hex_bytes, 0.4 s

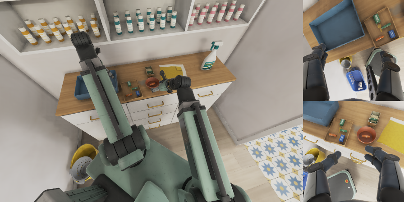R 38 557 470, -40 74 54, 80 -1 60, 57, tips 0 -39 146, 12 35 147, -12 35 147. L -312 485 512, -13 96 26, 96 18 -20, 126, tips 0 75 145, 12 -74 147, -12 -74 147. Camera 747, 0 84 54, 100 0 0

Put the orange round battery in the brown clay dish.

98251FB6B73D67A86D9A180084E7FA8007F17FA8007F17FA6FD6957D98CE879710000800800800800800800800800800
